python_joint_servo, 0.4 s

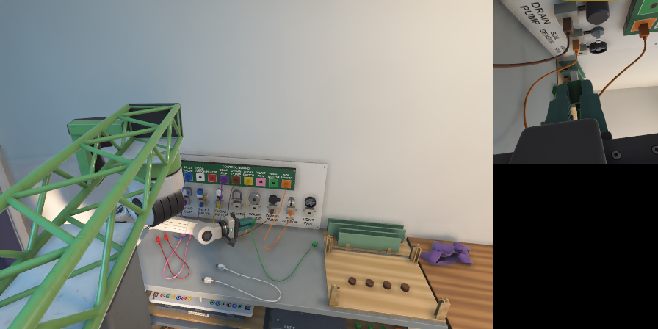R joints -47 61 125 97 -68 21 -78, 744 -274 125, 45 -89 -10, 7 -8 99, 15. Torso joints 538. Base. Camera -387 -212 930, 91 -4 -42, -4 -100 0
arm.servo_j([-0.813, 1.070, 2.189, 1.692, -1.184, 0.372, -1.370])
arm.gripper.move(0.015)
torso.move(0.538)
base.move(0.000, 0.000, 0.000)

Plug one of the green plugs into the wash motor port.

arm.servo_j([-0.639, 1.021, 2.069, 1.353, -1.093, 0.538, -1.539])
arm.gripper.move(0.000)
